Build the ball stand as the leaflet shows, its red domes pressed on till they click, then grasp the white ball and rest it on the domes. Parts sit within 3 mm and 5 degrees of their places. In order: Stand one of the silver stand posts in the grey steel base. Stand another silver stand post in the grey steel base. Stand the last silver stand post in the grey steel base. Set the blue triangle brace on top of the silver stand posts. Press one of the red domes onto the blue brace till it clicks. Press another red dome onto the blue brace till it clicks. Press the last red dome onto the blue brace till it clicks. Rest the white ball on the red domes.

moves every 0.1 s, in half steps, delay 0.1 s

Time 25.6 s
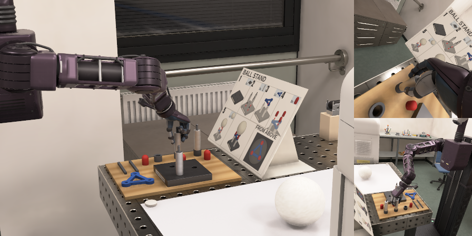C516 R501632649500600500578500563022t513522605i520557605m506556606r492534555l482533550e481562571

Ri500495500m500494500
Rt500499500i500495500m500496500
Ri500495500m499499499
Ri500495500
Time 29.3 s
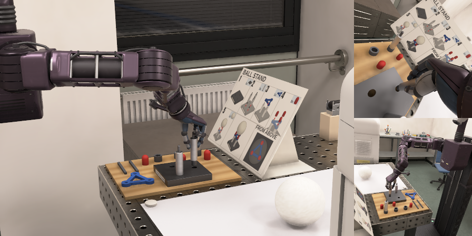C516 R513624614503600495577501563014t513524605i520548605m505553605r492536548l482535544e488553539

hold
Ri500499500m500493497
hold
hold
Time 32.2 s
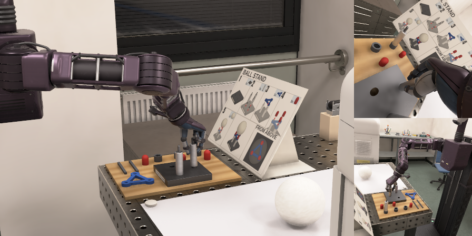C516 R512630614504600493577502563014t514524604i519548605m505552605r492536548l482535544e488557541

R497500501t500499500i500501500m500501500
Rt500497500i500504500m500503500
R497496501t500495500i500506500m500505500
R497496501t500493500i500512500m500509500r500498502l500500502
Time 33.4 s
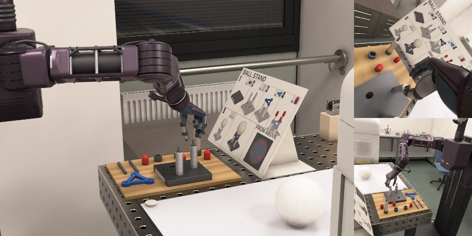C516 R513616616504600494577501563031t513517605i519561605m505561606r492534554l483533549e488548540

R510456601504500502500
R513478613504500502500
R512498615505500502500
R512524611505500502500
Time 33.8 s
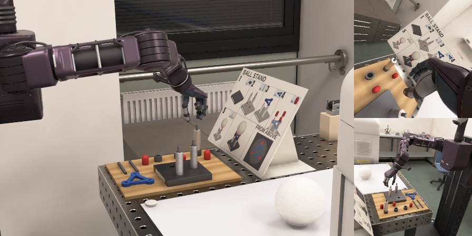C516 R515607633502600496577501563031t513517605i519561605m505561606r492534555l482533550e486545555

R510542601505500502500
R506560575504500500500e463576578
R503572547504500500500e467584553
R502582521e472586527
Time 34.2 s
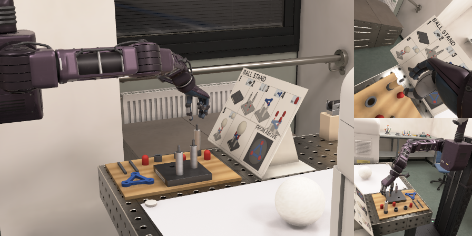C516 R517614652500600499577501563031t513517605i519561605m505561606r492534555l482533550e480555574

R501582507e473576516
R500570500e478564510
R498550499
R499526497
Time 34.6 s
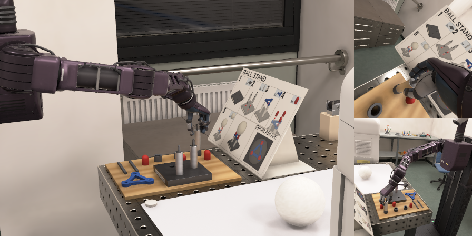C516 R517628655499600500577501564031t513517605i519561605m505561606r492534555l482533550e475569579

R498510499
hold
hold
hold
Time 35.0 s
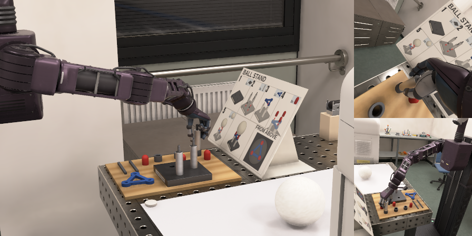C516 R517632655500600500577500563031t513517605i519561605m505561606r492534555l482533550e474572579

Rt500505500i501495500m500494500
hold
Rt500505500m500494500
Rt500505500i500495500m500494500
Ri500495500m500494500
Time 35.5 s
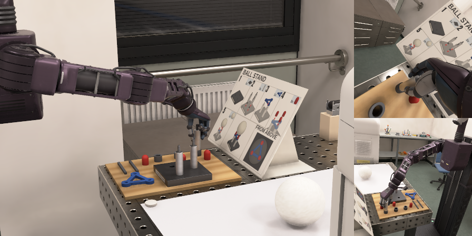C516 R517632655500600500577500563022t513522605i520557605m505555606r492534555l482533550e474572579

Rt499500500i500495500m500494500
Ri500495500m500499499
Ri500495500
Ri500495500
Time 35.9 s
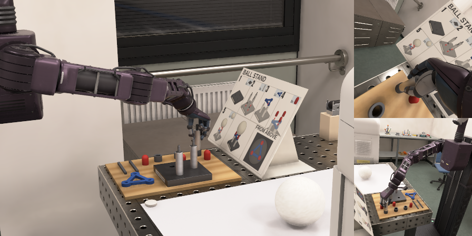C516 R517632655500600500577500563018t513521605i520551605m505552606r492534555l482533550e474572579

Rt500503500i500497500m500499500
Rt501508498i499498499m500496499l500500499
Rt501511497i499497498m500495498r500500497l500500498
R498496499
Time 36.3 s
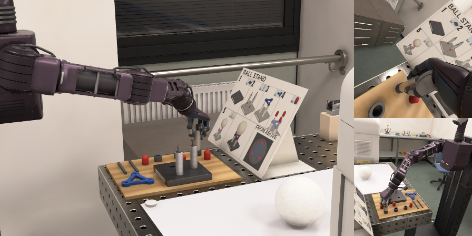C516 R517632655500600500577500563016t513522605i520549606m505552606r492534555l482533550e474572579

R498482499t501510498i499495499m500494498l501500498
R496466498t501508498i499496499r500500498l501500498
R494456493t500507499m500495499r500500498
R488456482l500500498
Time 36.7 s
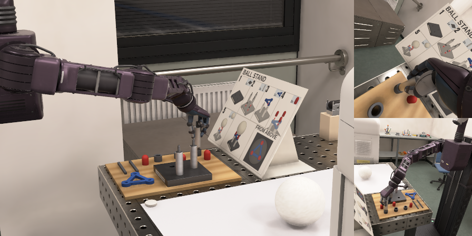C516 R517628655500600500577500564015t513523605i520549606m505552606r492534552l483533547e475570578

R475462454t500508498m500495498r500501498
R458468427t501509498
R445478403t501510498i499496499l500501499
R440484394m500495498r500501499l500501499
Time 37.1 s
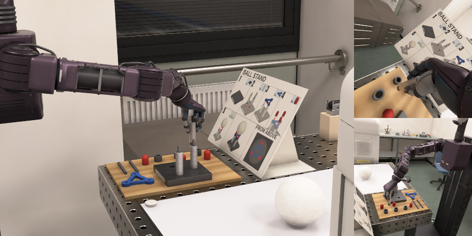C516 R511621643501600500577499563015t513523605i520549605m505552606r492535550l482533546e484566561

R437494391l500501499e524492384
R438502393r500500499l500501499e514494395
R446510406
R456518423
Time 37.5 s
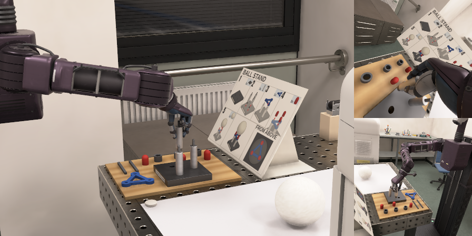C516 R501620625501600501577499563015t513523605i520549606m506552606r492536549l482535544e487565545

R471524452
R484526477
R492518494
hold
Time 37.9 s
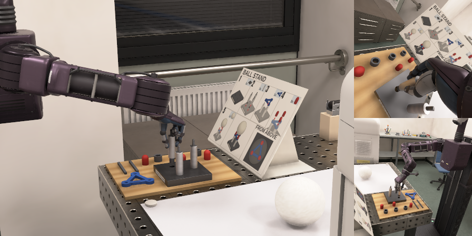C516 R496625616500600500577500563015t513523605i520549606m506552606r492535549l482535544e486568535

hold
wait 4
R499504502
R500508504
R500510504
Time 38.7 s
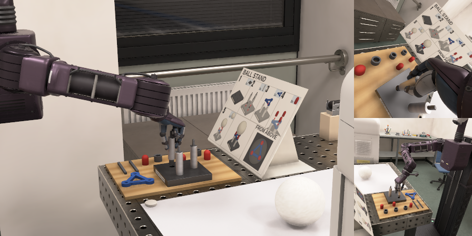C516 R496625616500600500577500563015t513523605i520549606m506552606r492535549l482535544e486569535

R498510504
R497512501
R497512501
R497508501
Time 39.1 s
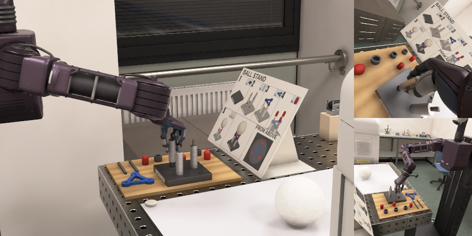C516 R497628617500600500577500563015t513523605i520549606m506552606r492535549l482535544e486570535

hold
hold
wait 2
R497504501
R497510503
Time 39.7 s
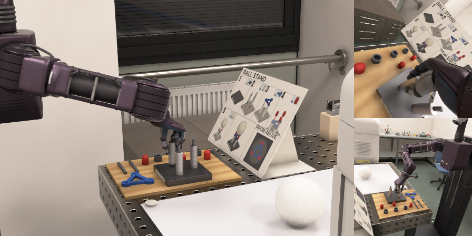C516 R497629617500600500577500563015t513523605i520549606m506552606r492535549l482535544e486571535

R497514503
R497512503t501507498i499497499m499496498
Rt500502500i500499500m500499500
R497500501t500499500i500501500m500501500
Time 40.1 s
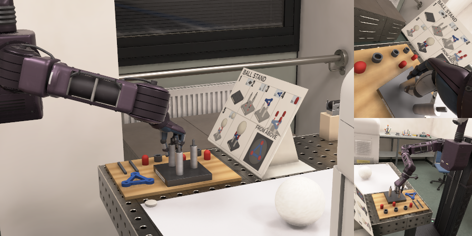C516 R496631617500600500577500563015t513523605i520549606m505552606r492535549l482535544e485572536

Rt500497500i500503500m501503500
R497496501t500495500i500505500m500505500
Rt500492499i500513499m500510499r500500502l500499502
R497494501t500497499i500508499m500505499
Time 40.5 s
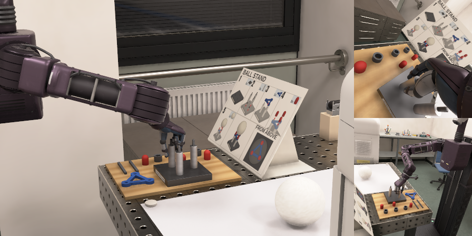C516 R496631617500600500577500563021t513520605i520552606m506555606r492535549l482535544e485572536

R497482501t500488499i500516499m500514499r500499505
R497464501t500479500i500523500m500522500l500500501
R497448501t500475499i499525500m500528500r500499504l500500501e508466497
R497440501500502500500l500500501e509460500
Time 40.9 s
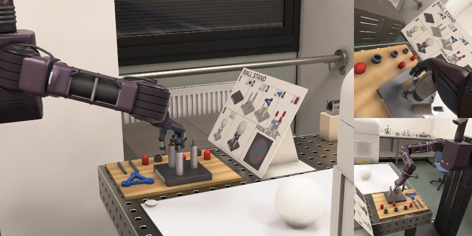C516 R496628617500600500577500563050t513508605i520569605m506570605r492534553l482534546e486571535

R494446499500508500500l500500501e508464501
R488454497500518500500i500504499r500500501l500500501e507466510
R480462487500528500500l501499503e506464511
R468470479500536500500e506456516
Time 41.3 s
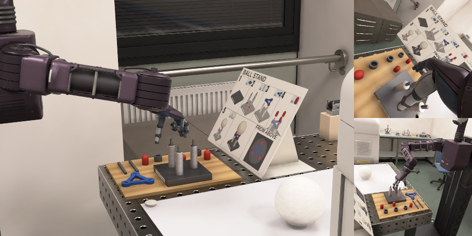C516 R496618616500600500580500559081t513490603i519587605m506590605r492534555l482534547e487564535

R457482474500538500500e506440527
R451492472497540501500
R452502470497540501500e498398558
R451510467497542501500e491398568
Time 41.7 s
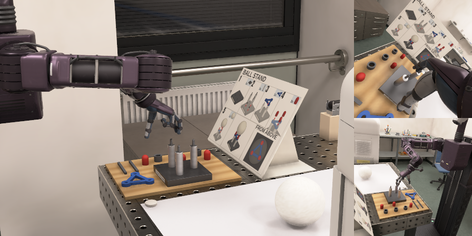C516 R489614612500600501592500539081t513490603i520589604m506590605r492534555l482533550e488554539

R456518467498542499500e483410576
R456526467498542499500e482440575
R459536469498542499500e477460582
R462544472499542502500e479480576
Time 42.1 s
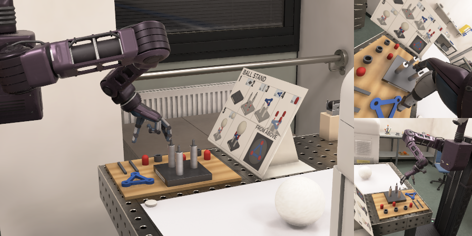C516 R481617605500600500599500513081t513490603i520589604m506590605r492534555l482533550e486538552

R467554476499540502500e479504572
R471558481500540500500e481524566
R478564486498536499500e487540553
R486564492498532499500e490550542
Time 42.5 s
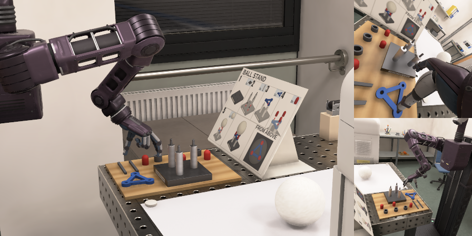C516 R474628600500600500598500483081t513490603i520589604m506590605r492534555l482533550e481539569

R493556497498522499500e495546526
R496540498500512500500e495538515
R497522501
hold
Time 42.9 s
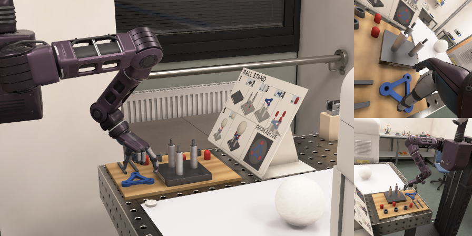C516 R473638599500600500595500470081t513490603i520589604m506590605r492534555l482533550e481546572

R497500501500500500500
hold
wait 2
R500512500
R500526500
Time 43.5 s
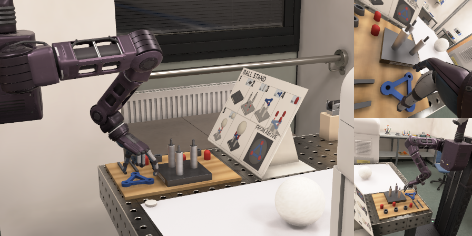C516 R473639599500600500595500470081t513490603i520589604m506590605r492534555l482533550e481547572

R500532500
R497528501
R497518501
hold
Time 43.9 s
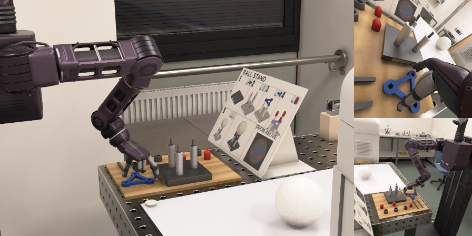C516 R473644599500600500595500470081t513490603i520589604m506590605r492534555l482533550e481551573

hold
Rt500504501i500493501m500495500
hold
Rt500506501i500493501m500495500
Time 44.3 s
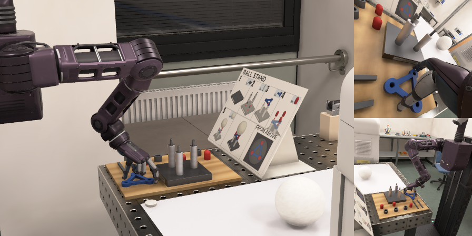C516 R473645599500600500595500470081t513490603i520588605m506589605r492534555l482533550e480552573

Rt500507500i501500500m500495500
Rt500503500i500501500m500495500
Rt499500500m500495500
Rt500505501i499496500m500498500
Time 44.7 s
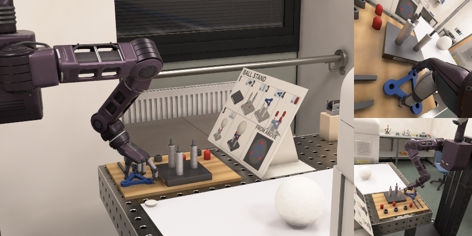C516 R473645599500600500595500470076t513495604i520584605m506584605r492534555l482533550e480552573

Rt500512502i500494501m500497500r500500498l500500498
Rt501514502
Ri500495501m500495501r500500497
Rt500511501i499493501l501500498
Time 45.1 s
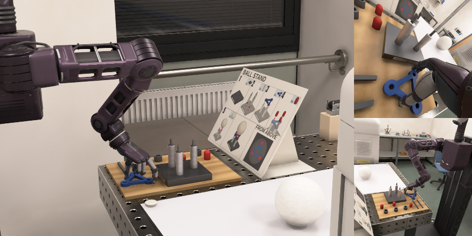C516 R473645599500600500595500470074t513496604i520583605m506584605r492534554l482533549e480552573

Rt500510501m500493500r500500498
Rr500500498l501500498
hold
R500490500i500494501m500495500r500500498l500500498
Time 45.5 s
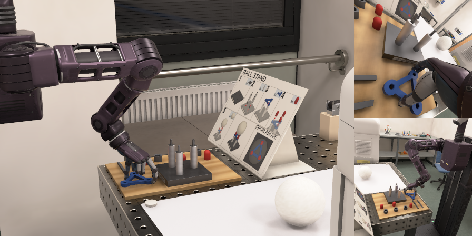C516 R473645599500600500595500470074t513496604i520582605m505583605r492534551l483533546e480552573

R500472500
R504444502500494500500r499500498l500500498
R511418505500482500500
R529400513500472500500e502400466
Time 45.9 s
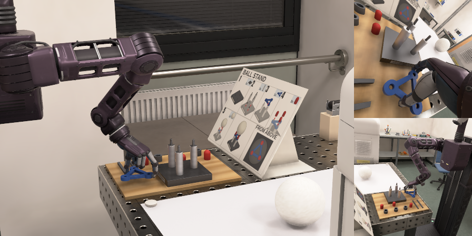C516 R473638599500600500596500472074t513496604i520582605m505583605r492534550l483533544e481549572

R548396519500464500500i499495501r500501498l500501499e504396447
R565404525500460500500e504414434
R579416529500458500500e505436425
R591432532500458500500e508466423
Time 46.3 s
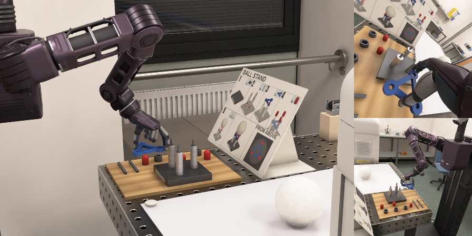C516 R483620603500600500600500495074t513496604i520582605m505583605r492534548l482534543e482531563

R598448535500458500500e511490431
R593472533500460500500e517518438
R579494529501464498500e520544450
R555516520501472498500e519556467
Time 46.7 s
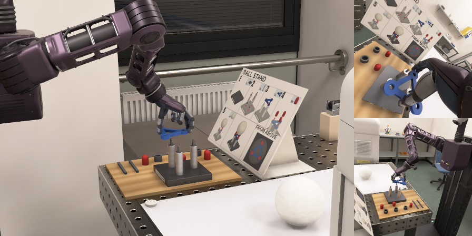C516 R501611609499600500598501522074t513496604i520582605m505583605r492534548l482534543e484527550

R530528511501482498500
R511528505500490500500
hold
hold
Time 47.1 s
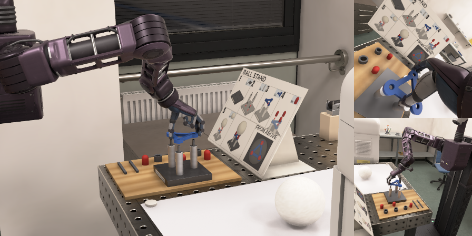C516 R507615611500600500595500533074t513496604i520582605m505583605r492534548l482534543e486535545

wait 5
R497504503
R497508503500498500500
R497512503
R497514501
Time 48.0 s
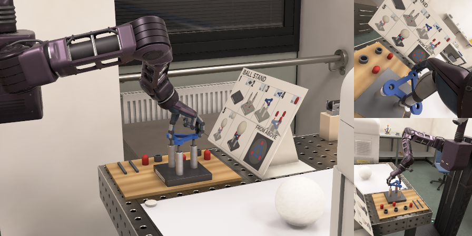C516 R507616611500600500594500533074t513496604i520582605m505583605r492534548l482534543e487536545

R497514501
R497516501e504524495
R497516501e504526495
R497518501e504530495
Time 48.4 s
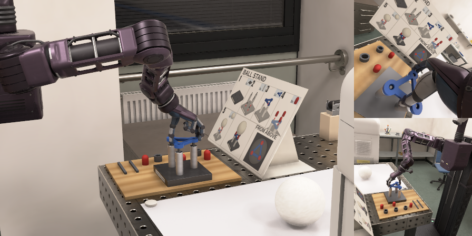C516 R507619611500600500594500534074t513496604i520582605m505583605r492534548l482534543e487539545

R499514502e503522499
R497514501i498494501m501495501r500501499l500501500
hold
hold
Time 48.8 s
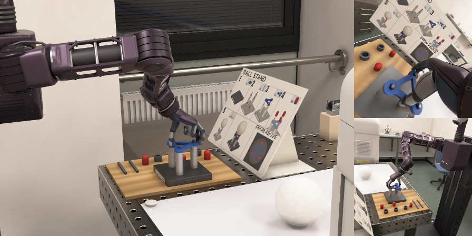C516 R507622611500600500594500533074t513496604i520582605m505583605r492535547l482534543e488543545

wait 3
Rt500506501i500497500m500497500
R497500501t500499500i500499500m500499500
Rt500498500i500502500m500502500
Rt500496499i500503500m500504500
R497498501t500494499i500503500m500506500r500500501l500500501
R497494501t500495499i500505499r500499505l500499503
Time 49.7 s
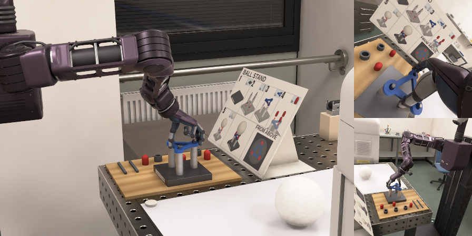C516 R507623611500600500594500533079t513493604i519585605m506585605r492535547l482535543e488544545

R497482501t500497500r500499504l500499502
R498470504500498500500l500498504
R504464515500494500500r500500502l500500503
R513468530500490500500t500510502i500493502m500494500r500499505l501499504
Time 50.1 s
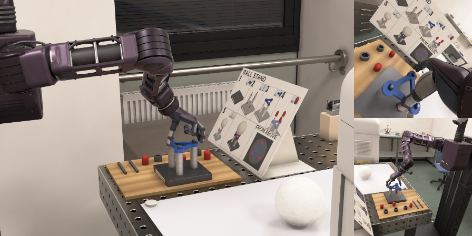C516 R507620611500600500594500534081t513489603i520589604m506589605r492534551l482534546e488542544

R526486554500484500500t500517501i500485501m500488500
R537506574500480500500t500516501m500488500r500500503e494510557
R548524589501476498500t500512500i500490500m500488500e495542566
R550536595501476498500t500513500i500490500m500488500e493574565
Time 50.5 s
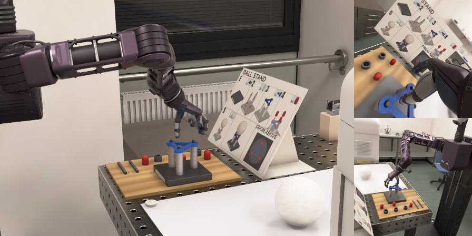C516 R512617619499600500591501542062t513503605i519576606m506579605r492533555l482533550e487541549

R549548592501476498500t500509500i500488500m500488500e487596569
R546556584501476498500t500508500m500488500
R537556569501478498500t500504500m500495500
R526552554501482498500t499500500i500499500
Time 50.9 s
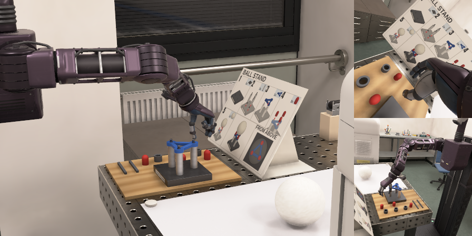C516 R521625636499600499583501556038t513514605i519564605m506566605r492534556l482533550e484555563

R515544531501488498500t500504499i500497499m500498499r500500499
R505536513t500501500i500498500m500498500r499500500
R501522503t501504500i500498500m500497500
Rt500499500i500501500m500501500
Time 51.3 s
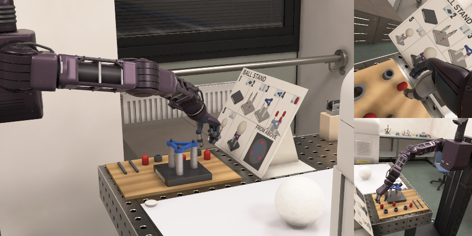C516 R525634644500600499577501563031t513518604i519561605m506562605r492534555l482533550e479566573

Rt500499500i501500500m500499500
R497498501t500499500r501500500
Rm500499500
hold
hold
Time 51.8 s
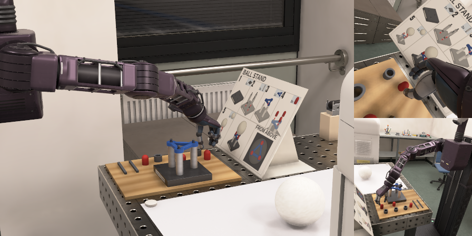C516 R525635644500600500577500563031t513517604i520561605m506561605r492534555l482533550e479566573

R498508499
R498520499e494524499
R497530501e488538503
R497534501e484542506
R497530501e484534506
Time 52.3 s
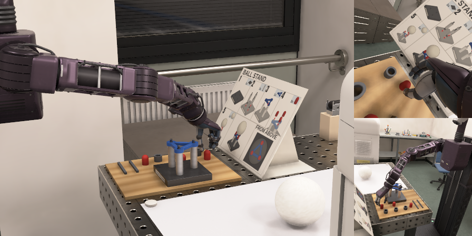C516 R525638644500600500577500563031t513518604i520561605m506561605r492534555l482533550e478570573

R498526499
hold
hold
hold
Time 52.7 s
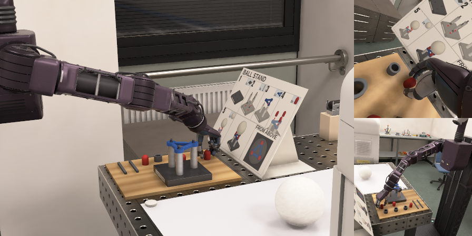C516 R525643644500600500577500563031t513518604i520561605m506561605r492534555l482533550e476575574

Rt500505500i500495500m500495500
hold
Rm500495500
Rt500504500i499495500m500495500
Rt500504500i500495500m500495500
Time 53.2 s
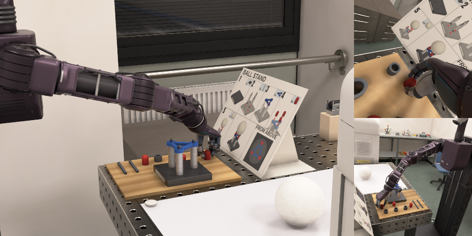C516 R525643644500600500577500563022t513522604i520557605m506556605r492534555l482533550e476575574

Rm500495500
Rt500499500i500495500m499500500
Rt500504499i499499500m500498499
Rt501509498i499497499m500496498r499500498l500500499
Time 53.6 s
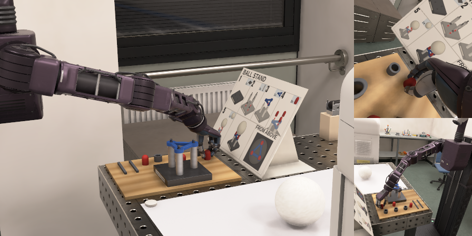C516 R525643644500600500577500563018t513522605i520552606m505553606r492534555l482533550e476575574

Rt501512497m500495498l500500498
R497498501t501509498m500496499r500500497
R497486501i499496499m499495499l501500498
R496470498m500495498r500500498l501500498e512492479
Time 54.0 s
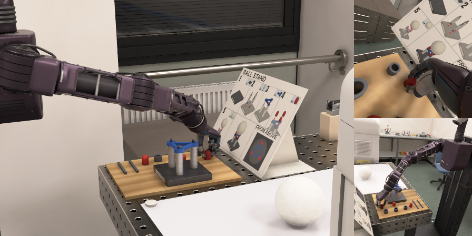C516 R525643644500600500577500563016t513524604i520553605m506553605r492534553l482533548e476575574

R494452489t500509498i499495499r500500498
R488442473
R482432452r500500498l500500498
R474424436t501511497i499495498m499494498r500500498
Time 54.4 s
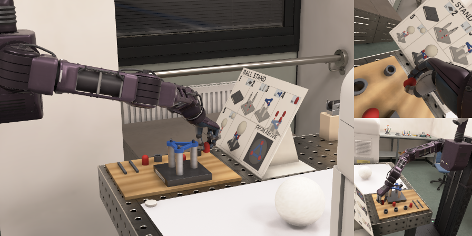C516 R523632639500600500577500563016t513524605i520552606m506553605r492534551l483533546e482570564

R470420425t501512497r500500498
R466422419r500501498l500501498e527448396
R466430419e517448398
R467440422499498502500e510454406
